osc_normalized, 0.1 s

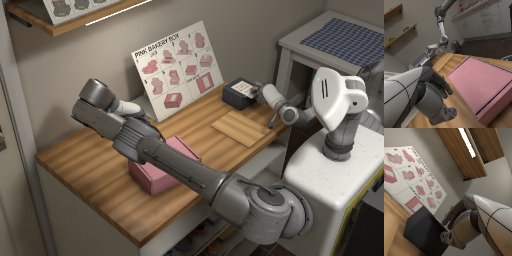R 625 -525 937, 74 -37 -57, 60 -2 80, 13, tips 16 36 134, 25 66 136, 7 65 135, -11 43 71. L 737 53 997, -2 -5 -100, 36 93 -5, 29, tips 15 -28 134, 25 -74 135, 7 -74 135, -11 -43 71. Base. Camera -237 875 2040, 51 -59 -62, -74 -67 3

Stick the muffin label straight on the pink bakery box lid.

[0.000, 0.000, 0.000, 0.000, 0.000, 0.000, 0.91, 0.000, 0.000, 0.000, 0.000, -0.012, 0.003, 0.000, 0.000, 0.000, 0.000, 0.000, 0.000, 0.000, 0.000, 0.000, 0.000, 0.000, 0.000, 0.43, 0.000, 0.000, 0.000, 0.000, 0.000, 0.000, 0.000, 0.000, 0.000, 0.000, 0.000, 0.000, 0.000, 0.000, 0.000]
